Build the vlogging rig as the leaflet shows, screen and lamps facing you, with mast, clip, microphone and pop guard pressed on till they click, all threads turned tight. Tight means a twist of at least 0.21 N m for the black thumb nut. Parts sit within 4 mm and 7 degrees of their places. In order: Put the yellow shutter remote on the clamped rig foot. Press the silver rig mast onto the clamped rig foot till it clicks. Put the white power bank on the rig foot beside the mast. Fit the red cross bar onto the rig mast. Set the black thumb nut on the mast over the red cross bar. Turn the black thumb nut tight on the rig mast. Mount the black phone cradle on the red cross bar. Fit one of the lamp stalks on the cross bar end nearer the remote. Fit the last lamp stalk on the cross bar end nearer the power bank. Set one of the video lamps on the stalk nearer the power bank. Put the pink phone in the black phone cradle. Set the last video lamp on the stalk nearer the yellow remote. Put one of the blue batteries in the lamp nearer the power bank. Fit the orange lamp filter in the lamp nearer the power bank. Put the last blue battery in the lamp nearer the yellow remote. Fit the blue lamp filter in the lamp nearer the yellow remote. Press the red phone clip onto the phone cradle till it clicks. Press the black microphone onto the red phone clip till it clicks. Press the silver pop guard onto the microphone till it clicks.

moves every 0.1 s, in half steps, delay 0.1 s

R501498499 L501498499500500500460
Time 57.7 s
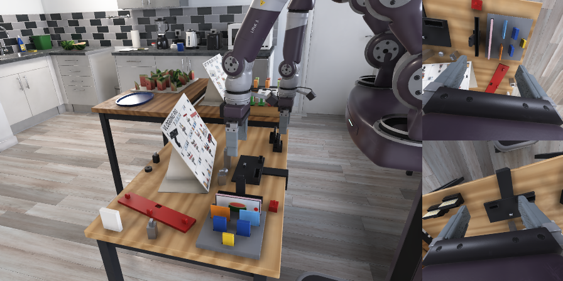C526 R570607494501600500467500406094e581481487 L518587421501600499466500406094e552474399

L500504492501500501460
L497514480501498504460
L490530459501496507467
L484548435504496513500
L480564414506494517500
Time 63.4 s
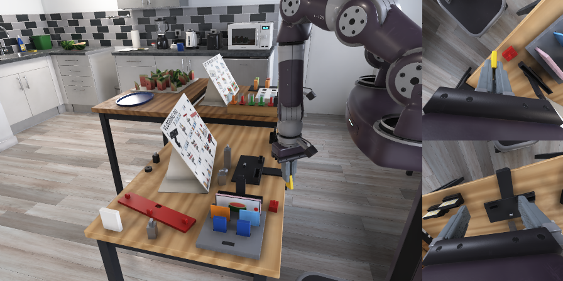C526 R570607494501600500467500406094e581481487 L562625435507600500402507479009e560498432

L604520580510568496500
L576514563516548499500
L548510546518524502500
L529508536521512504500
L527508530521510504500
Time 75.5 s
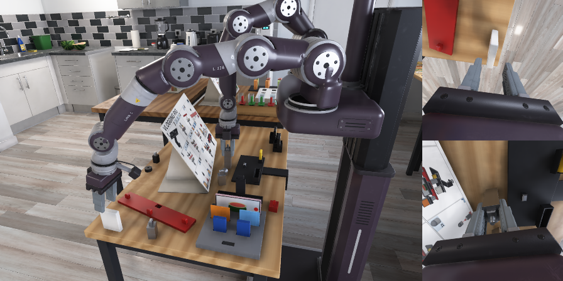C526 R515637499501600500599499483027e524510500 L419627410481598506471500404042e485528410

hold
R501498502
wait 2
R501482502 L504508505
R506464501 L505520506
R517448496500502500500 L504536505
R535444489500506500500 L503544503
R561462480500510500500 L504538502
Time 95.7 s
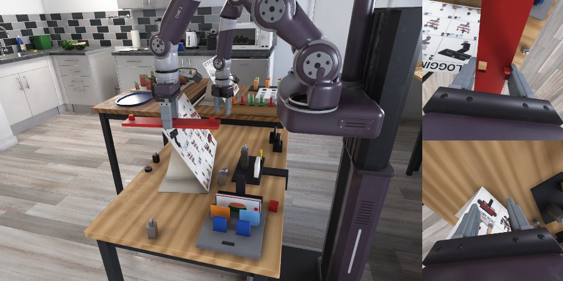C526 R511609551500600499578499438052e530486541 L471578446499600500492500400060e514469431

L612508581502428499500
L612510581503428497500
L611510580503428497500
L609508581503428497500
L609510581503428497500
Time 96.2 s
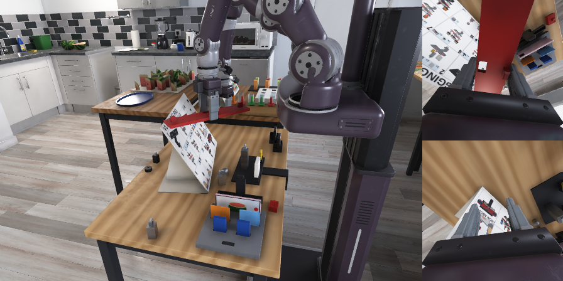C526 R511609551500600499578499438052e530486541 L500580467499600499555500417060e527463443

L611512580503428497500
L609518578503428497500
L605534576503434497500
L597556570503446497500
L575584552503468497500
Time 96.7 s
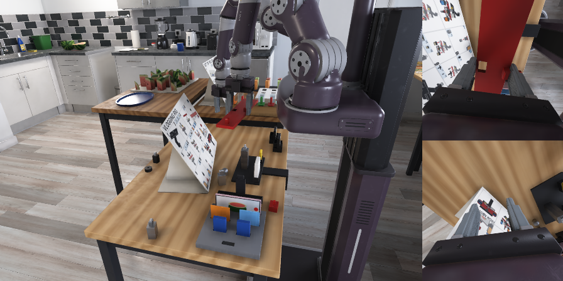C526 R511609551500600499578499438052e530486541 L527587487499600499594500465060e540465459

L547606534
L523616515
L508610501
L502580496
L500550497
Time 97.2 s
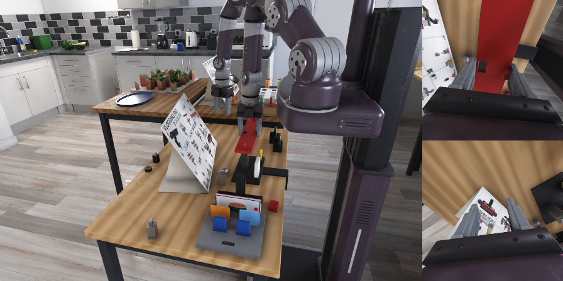C526 R511610551500600499578499438052e530486541 L536615494501600500596499474060e541487480

L500522497
hold
hold
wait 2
L505498496500500500500
L506498492499498498500
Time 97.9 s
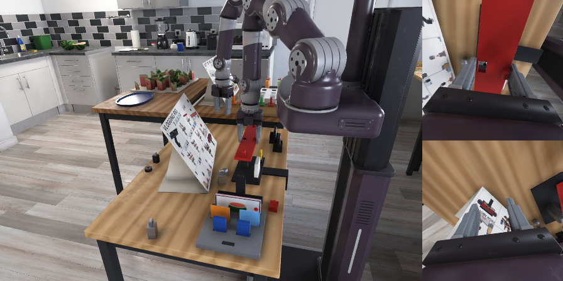C526 R511610551500600499578499438052e530486541 L536619494500600500596500474060e539493483

L507498489497498500500
L505500491497500500500
L503502495
L502506496
L500508497
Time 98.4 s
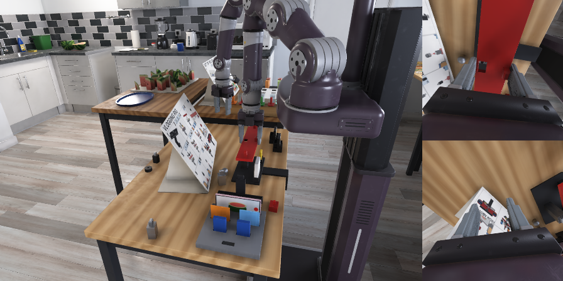C526 R511610551500600499578499438052e530486541 L537620492501600499597499474060e540493483

L500508497
L500508497
L503508497
L502506499
L500506497
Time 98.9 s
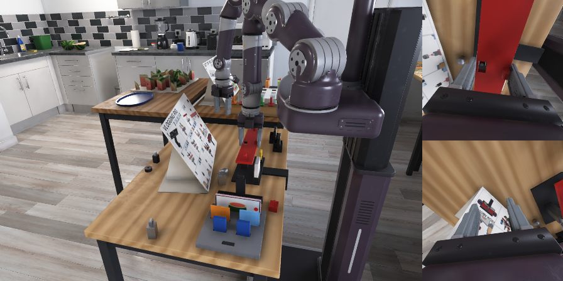C526 R511610551500600499578499438052e530486541 L537623492501600498597499474060e539496484

L500508497
L502508499
L502508499
L500508497
L502508496
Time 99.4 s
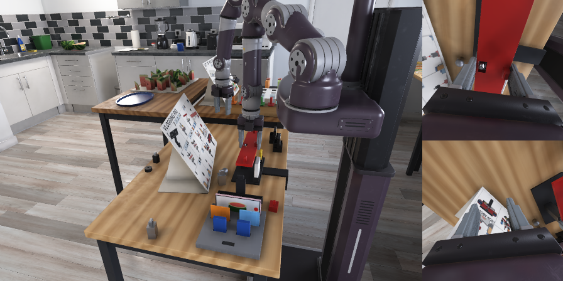C526 R511610551500600499578499438052e530486541 L537625492501600498597499474060e539499486

Re498502501 L503508495e502512496
Re498502501 L505508496e502512496
Re498500501 L505506496e502510496
L505504496e499506498
Le500506500
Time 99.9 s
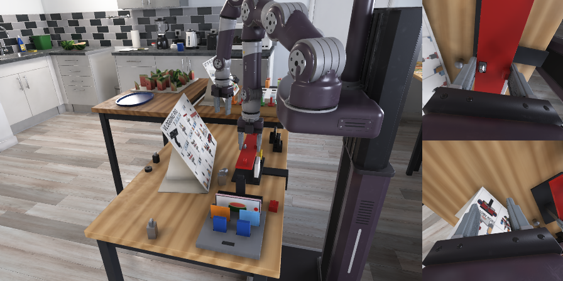C526 R511609551500600499578499438052e530486541 L537628492500600499597500474060e539501485

L502498499500500500500
L503498497
hold
hold
hold
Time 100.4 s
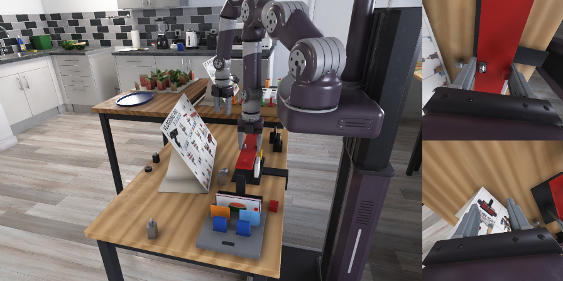C526 R511610551500600499578499438052e530486541 L537628492500600499597500474060e539501485

hold
L502498499
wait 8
L502498499500500500524
hold
hold
hold
hold
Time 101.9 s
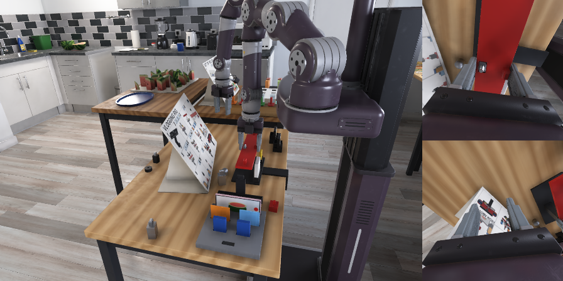C526 R511610551500600499578499438052e530486541 L537628492500600499597500474060e539501485

hold
hold
hold
L500494497
L502480496499500498500
L498458494499498498500
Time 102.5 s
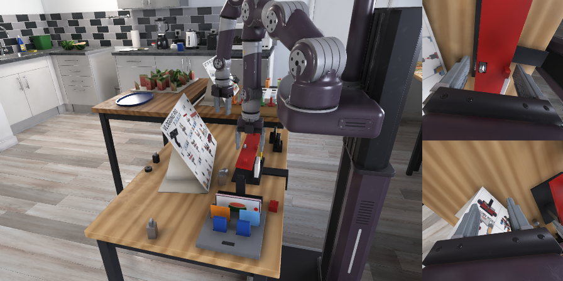C526 R511610551500600499578499438052e530486541 L537627492500600499597500474084e539500485

L480430488500494500500
L455414480500490500500
L426414471500484500500
L405422464498480501500
L394430461498478501500
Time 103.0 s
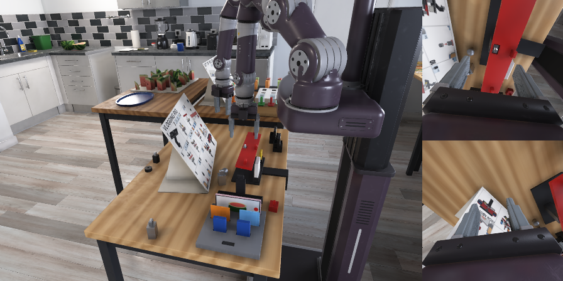C526 R511610551500600499578499438052e530486541 L528610489501600499598499481084e534485474

L390438459498478501474
L389440457498478501500
L387440459498478501500
L386438457498476501500
L386440457498476501500
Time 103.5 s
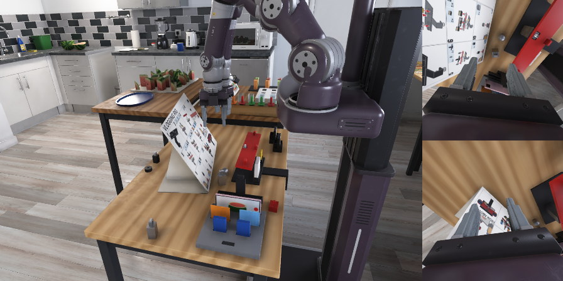C526 R511610551500600499578499438052e530486541 L499593479501600499600499501058e522474456

L385440458498476501500
L387442461500478500500
L401450465501480502500
L423468470500484503500
L451490481498490501500
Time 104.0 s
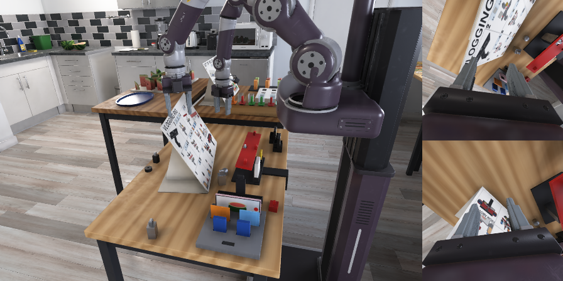C526 R511610551500600499578499438052e530486541 L470578470502600500598498521058e514474444

L475508489498496501500
hold
hold
hold
hold
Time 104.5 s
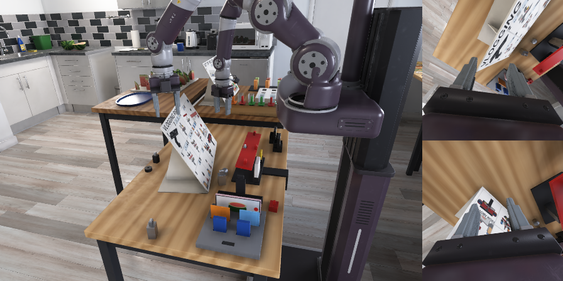C526 R511610551500600499578499438052e530486541 L463578467502600499597499525058e510477443

hold
B505497500
B517492500
B530486500
B542480500
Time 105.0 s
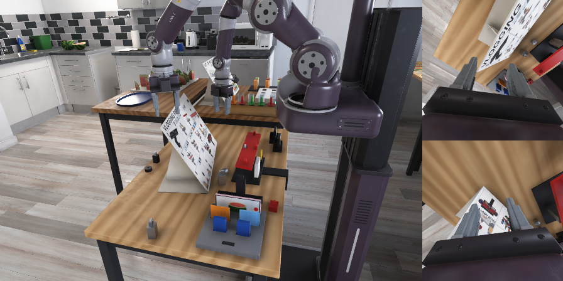C526 R510609552500600500578500438052e528486543 L461578468501600500597499525058e508477445

B550476500
B553474500
B552475500
B547477501
B539482501
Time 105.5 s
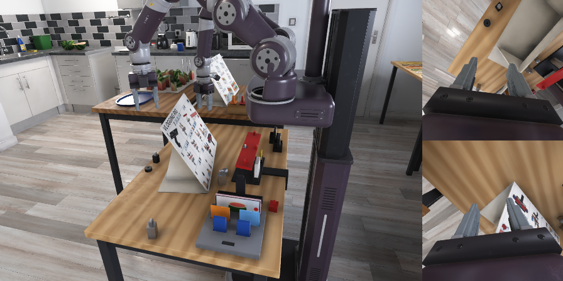C526 R487610572500600499578499438052e507486561 L438579488502600499597499525058e487477463

B526487500
B512494499
hold
hold
hold
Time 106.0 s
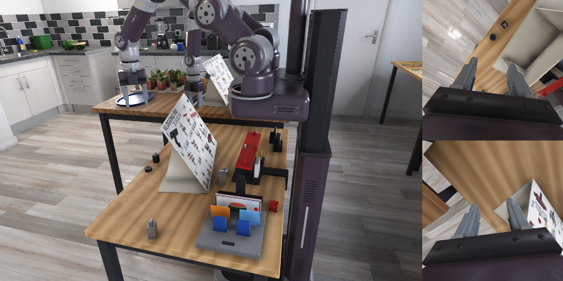C526 R478610580500600499578499438052e497485570 L429578497501600499597499525058e477476472

hold
hold
hold
hold
hold
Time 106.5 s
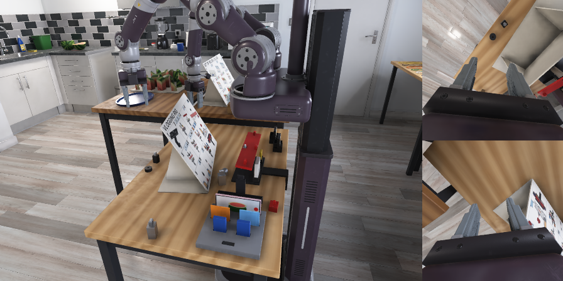C526 R478610580500600499578499438052e497486570 L429578496501600499597499525058e477477472

L503510497
L502528499
L500558500
L500582500501500502500
L502602499
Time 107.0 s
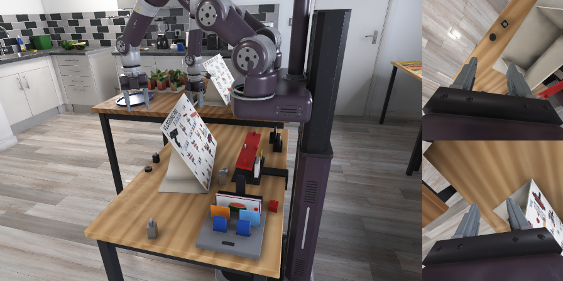C526 R478609580500600499578499438052e497486570 L429584496501600499597499525058e474480473

L503612497
L503618497
L502620499
L502620499
L502616499503500503500
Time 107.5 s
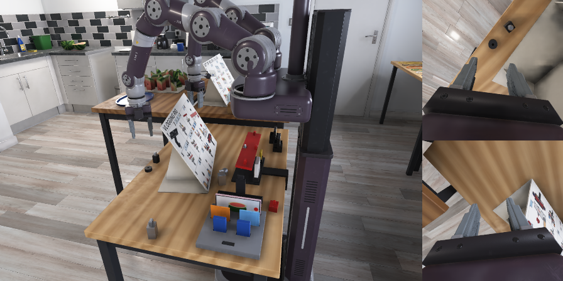C526 R478609580500600499578500438052e497486570 L429614496501600499597499525058e465500478

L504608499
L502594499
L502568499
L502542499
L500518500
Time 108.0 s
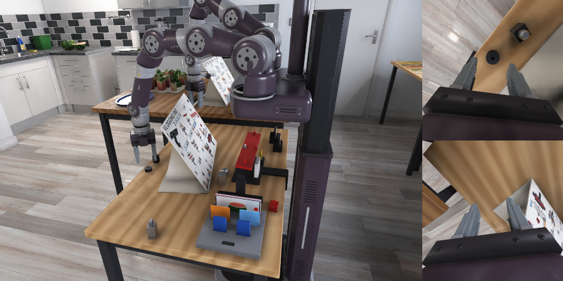C526 R478610580500600499578499438052e497486570 L429640496501600500597499525058e460522480

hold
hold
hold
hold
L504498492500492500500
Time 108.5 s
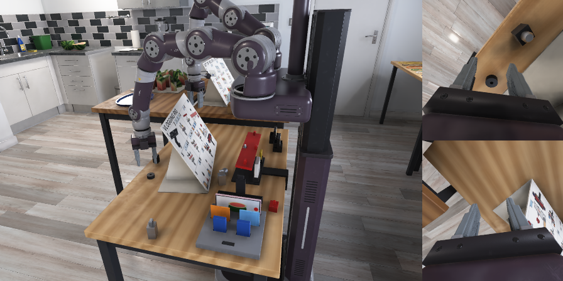C526 R478609580500600499578499438052e497486570 L429643497500600500597500525058e460525480

L508498485500484500500
L515500472500468500500
L519500461499454498500
L520498455499448498500
L520498455497450500500
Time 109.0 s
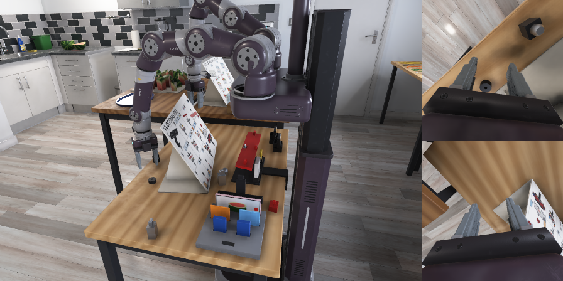C526 R478610580500600499578499438052e497486570 L432643491501600500589500546058e459523478

L516498466498462501500
L513498478500474500500
hold
L502498496
hold
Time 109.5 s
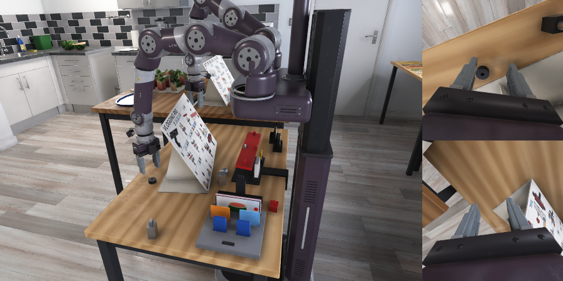C526 R478609580500600499578499438052e497486570 L435643484501600499571500570058e458521474

hold
L502482499
L505466496497506497500
R502498499 L510458484492524494500
L515466472485544489500
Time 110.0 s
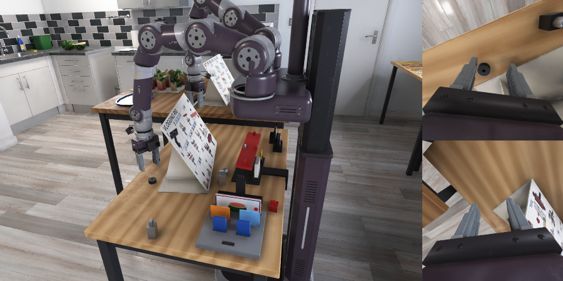C526 R478610580500600499578499438052e497486570 L435639483502600498574500568058e458517474

L519492461480560485500
L518520456478564487500
L514536467484548490500
L509534482491526495500
L505518493494510499500
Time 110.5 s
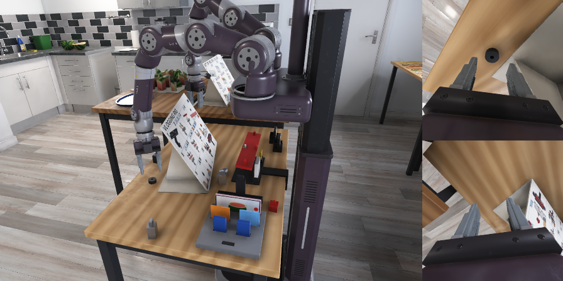C526 R478610580500600499578499438052e497486570 L438641474507598480596499528058e459519475

L503504497
hold
hold
L499516496
L498532494
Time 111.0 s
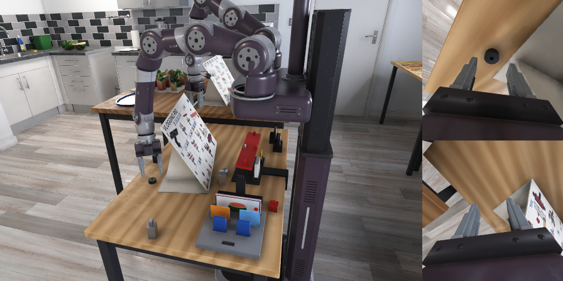C526 R478609580500600499578499438052e497486570 L438643474506597478597500525058e459521476

L499536496
L500530497
L502518499
hold
hold
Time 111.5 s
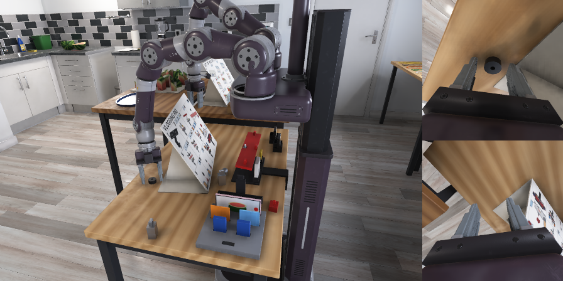C526 R478610580500600499578499438052e497486570 L438650473506597478597499526058e458529475

L502498499
L502498499500500500460
L502498499500500500460
L502498499500500500460
L502498499500500500490
L502498499500500500490
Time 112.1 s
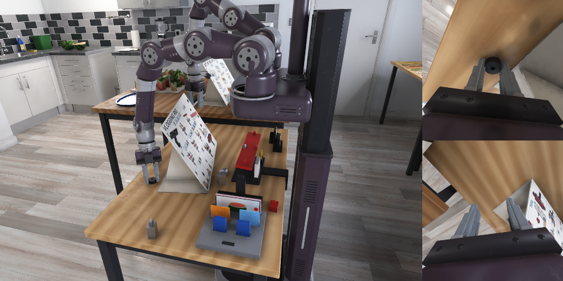C526 R478610580500600499578499438052e497486570 L438650473506597478597499525031e458529475

L502498499500500500490
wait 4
L502484499
L502462499
L502428499
L503398500
L504376499
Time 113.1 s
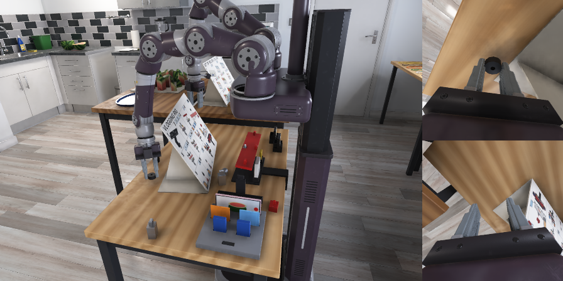C526 R478610580500600499578499438052e497486570 L438643473506597479597500525031e459522475

L506366501
L511366507
L517366517
L525368526
L533370533
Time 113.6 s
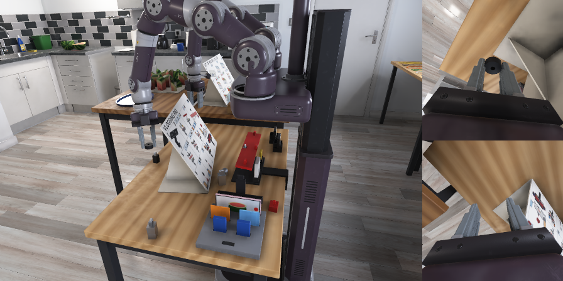C526 R478610580500600499578499438052e497486570 L440609475505598479597500525031e468492473

L539374538
L543378545
L553390555
L563404567
L579436580502498499500
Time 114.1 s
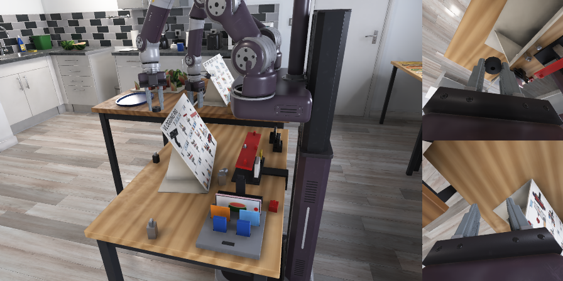C526 R478610580500600499578499438052e497486570 L450577486505598478597500525031e487469473

L587466589
L584494586
L573510572
L548522546
L525528521504500499500
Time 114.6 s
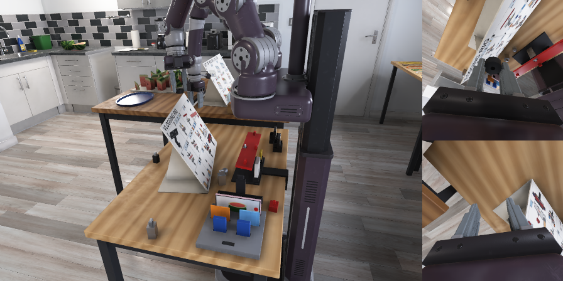C526 R478610580500600499578499438052e497486570 L471569507505597478597501526031e500465481

L509520505
hold
hold
hold
B499500500
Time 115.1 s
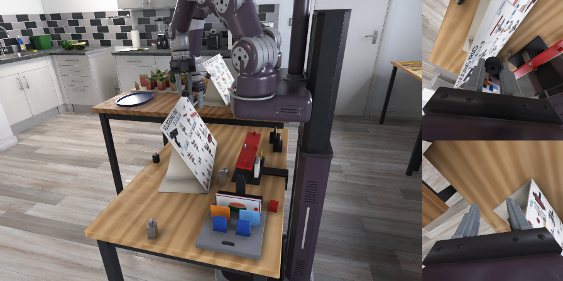C526 R478610580500600499578499438052e497486570 L474573510506598480597500526031e500467483

B493500500
B481500500
B468501500
B456501500
B446501500
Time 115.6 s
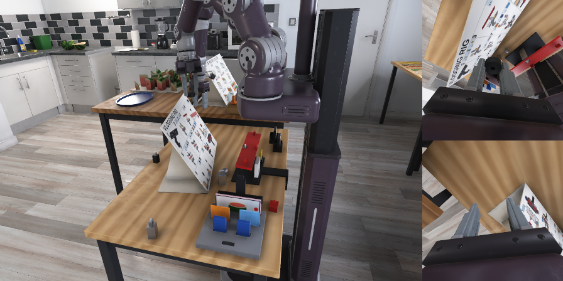C526 R486610578500600499578499438052e504485568 L482573508506598480597499526031e508466481

B439501500
B436501500
B436501500
B440501500
B446501499
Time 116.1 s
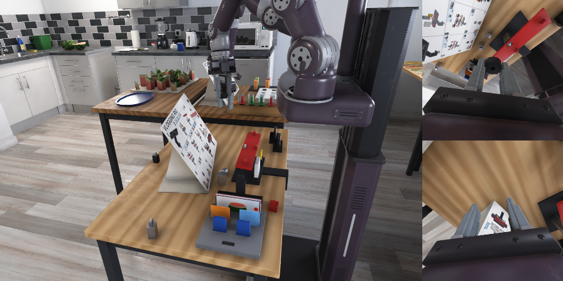C526 R518609568500600499578499438052e534486559 L514573498506598480597500526031e537467473

B455501499
B466501500
B480500500
B492500500
hold
